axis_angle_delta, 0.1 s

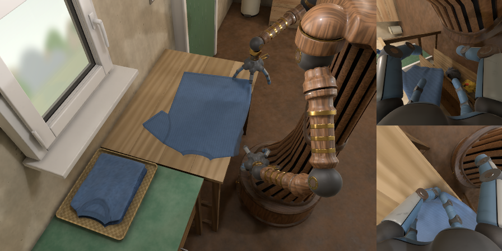R 331 -309 824, 0 0 -100, -5 100 0, 0, tips 0 -8 179, 116 0 177, 0 11 179, -116 0 177. L 210 202 695, 15 -72 -68, -73 38 -56, 119, tips 0 69 179, 69 0 179, 0 -70 179, -69 0 179. Base. Camera 214 1172 2135, 24 -59 -77, -95 -31 -6

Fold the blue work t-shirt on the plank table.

right position: 0.0 0.0 0.0; thumb: 0.0 3.3 -2.5; index: 0.0 0.0 0.0; middle: 0.0 -4.4 -3.7; ring: 0.0 0.0 0.0
left position: 1.0 0.6 -0.8; rotation: -0.95 -0.15 0.29 5.2; gripper: 11.0; thumb: 0.0 -0.5 0.0; index: -0.5 0.0 0.0; middle: 0.0 0.5 0.0; ring: 0.5 0.0 0.0
base: 0.0 0.0 0.0
